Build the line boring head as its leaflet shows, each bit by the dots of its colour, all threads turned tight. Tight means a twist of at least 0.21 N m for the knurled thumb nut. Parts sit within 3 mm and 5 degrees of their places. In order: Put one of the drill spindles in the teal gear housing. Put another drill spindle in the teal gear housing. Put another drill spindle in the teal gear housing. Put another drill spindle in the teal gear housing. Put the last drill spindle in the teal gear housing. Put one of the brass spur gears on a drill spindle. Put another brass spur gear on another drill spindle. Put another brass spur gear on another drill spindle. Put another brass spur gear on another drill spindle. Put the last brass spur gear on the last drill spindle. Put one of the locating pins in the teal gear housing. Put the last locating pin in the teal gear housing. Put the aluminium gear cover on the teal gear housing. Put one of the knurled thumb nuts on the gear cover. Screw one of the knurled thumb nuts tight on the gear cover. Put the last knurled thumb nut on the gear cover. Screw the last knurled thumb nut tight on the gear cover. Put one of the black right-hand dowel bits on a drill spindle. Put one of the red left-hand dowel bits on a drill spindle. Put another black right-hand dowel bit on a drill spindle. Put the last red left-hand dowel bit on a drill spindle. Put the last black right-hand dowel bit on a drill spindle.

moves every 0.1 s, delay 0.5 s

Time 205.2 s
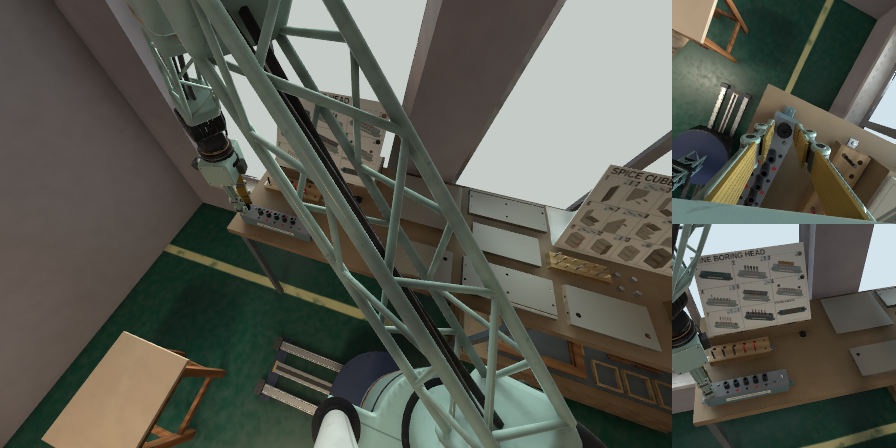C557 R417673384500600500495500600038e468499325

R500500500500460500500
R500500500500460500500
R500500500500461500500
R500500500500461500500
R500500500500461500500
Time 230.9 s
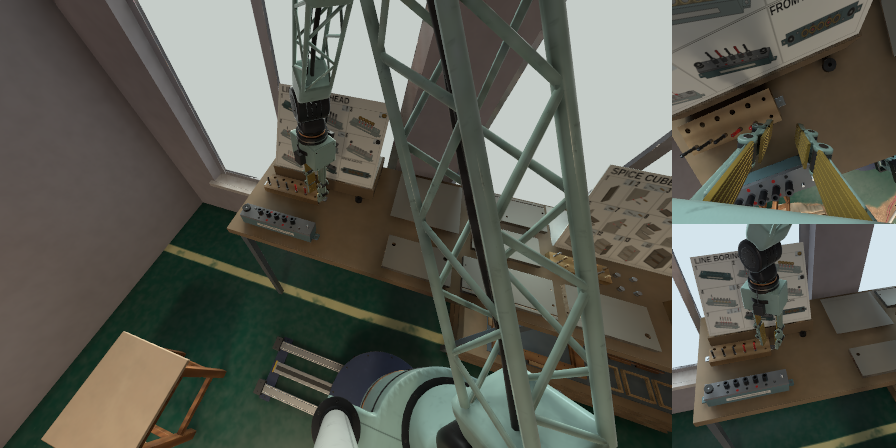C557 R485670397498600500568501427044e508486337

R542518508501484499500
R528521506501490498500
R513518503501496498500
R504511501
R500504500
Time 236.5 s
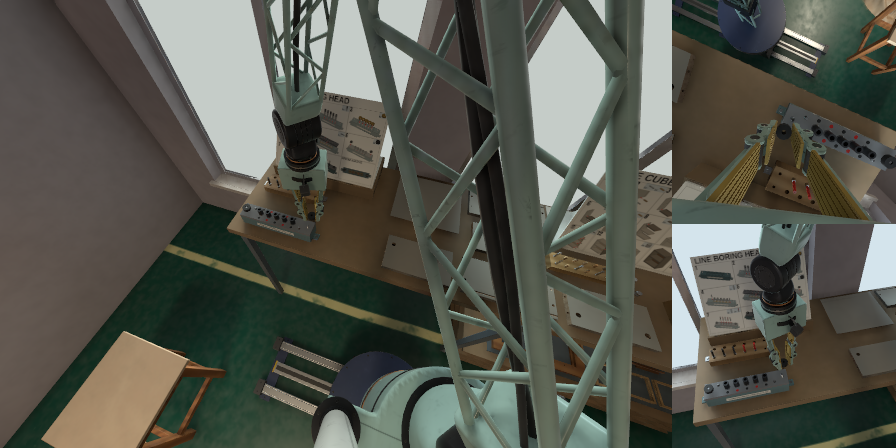C557 R479665367501600500400501498029e503474322

hold
R501502499
R501502498
hold
R500501499
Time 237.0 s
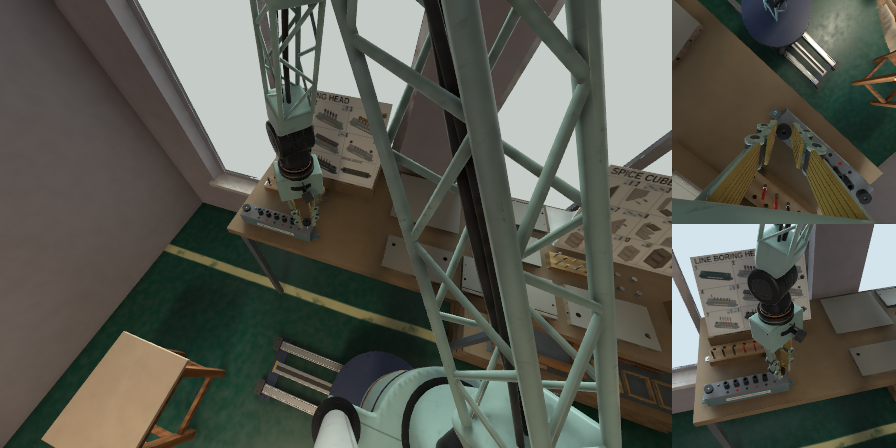C557 R475669365500600500403500474029e499477323

R500504500
R500506500
R500507500
R500507500
hold
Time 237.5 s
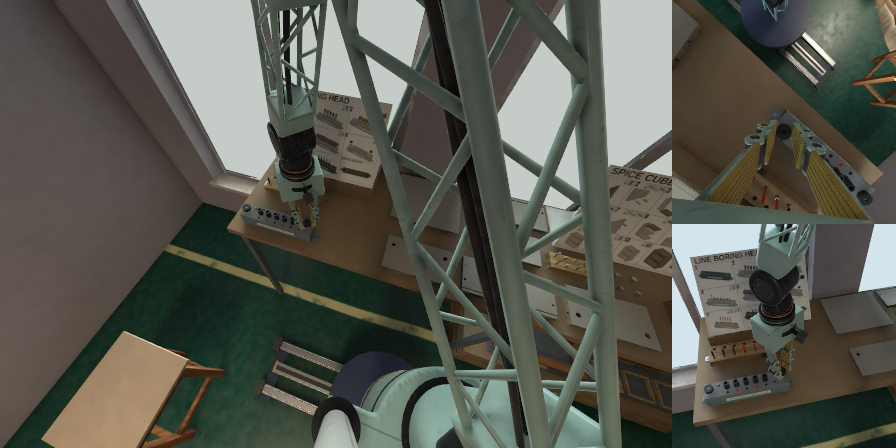C557 R475670364500600500403500474029e499477323

R500501500
hold
hold
R500501500500499500510
R500501500500499500509
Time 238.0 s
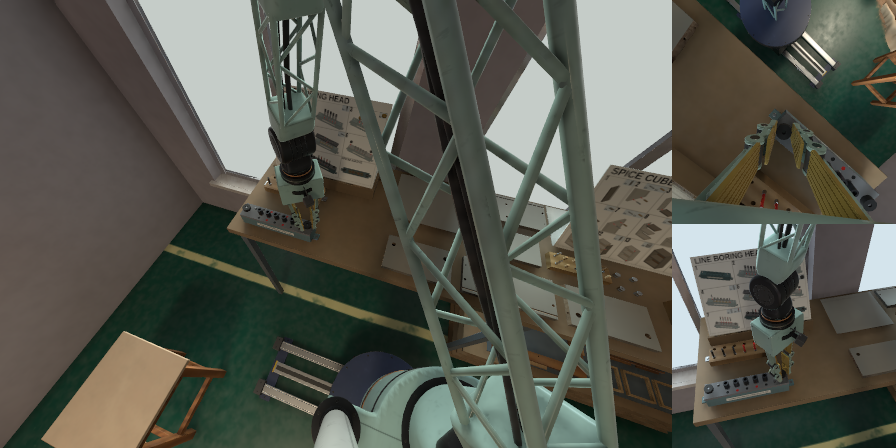C557 R475673364500600500403500474029e498479325

hold
hold
hold
hold
R500500501
R500500502
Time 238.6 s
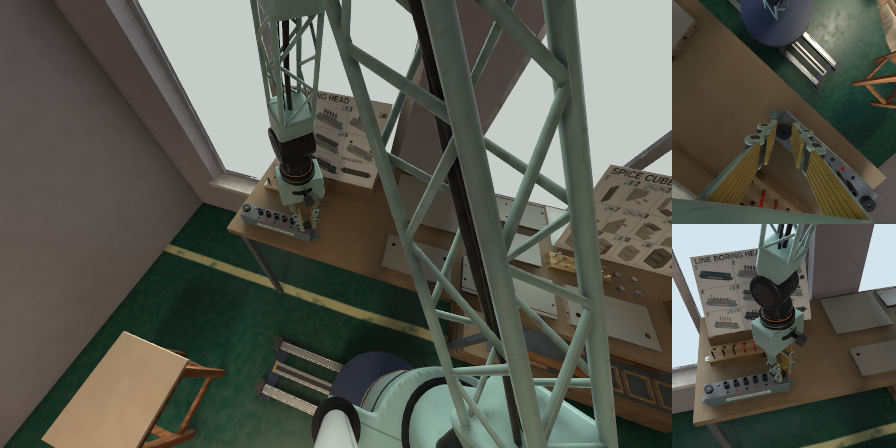C557 R475673364500600500404500473029e498479325

R500500501500500500462
hold
R500500500
hold
hold
hold
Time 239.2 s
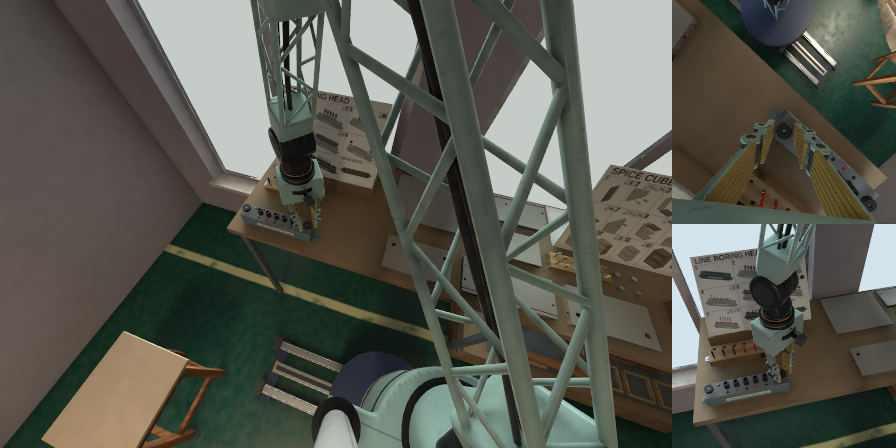C557 R475673365500600500404500473038e498479325

R500500500500510500500
R500500500500526500500
R500500500500536500500
R501500500500539500500
R501500500500539500500
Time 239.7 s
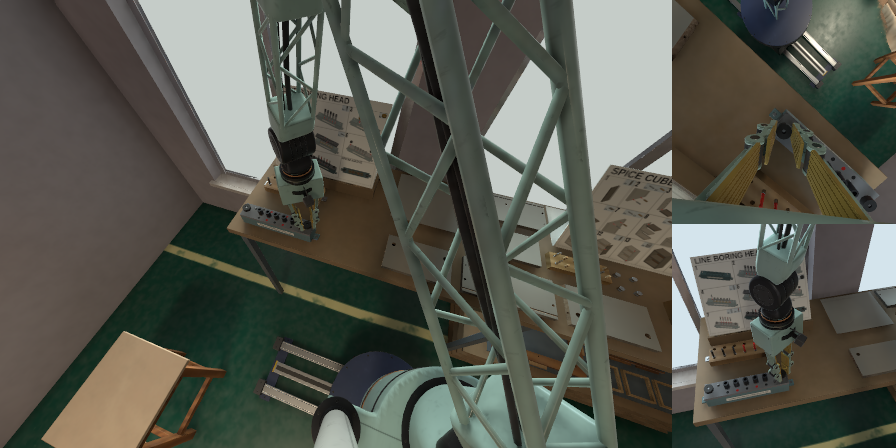C557 R475673364500600500404500473029e498479325

R501500500500540500500
R500500500500540500500
R501500500500540500500
R501500500500540500500
R501499500500540500500
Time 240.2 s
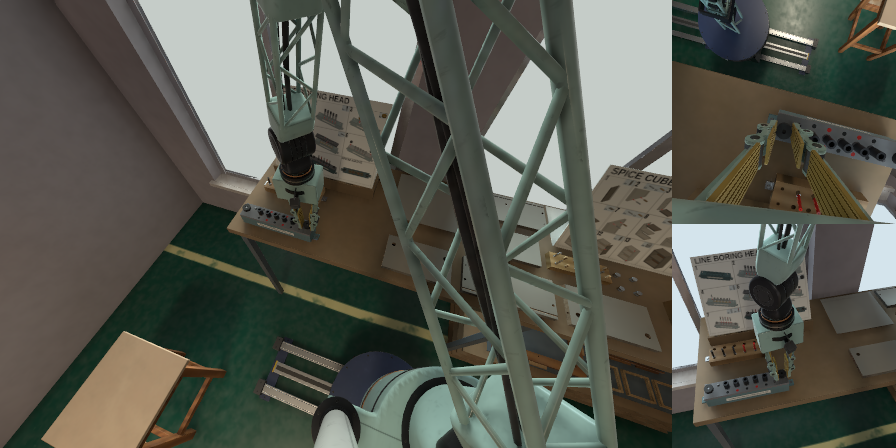C557 R475673364500600500404500528029e498479325

R501499500500539500500
R501499500500539500500
R501499500500539500500
R501499500500540500500
R501499500500540500500
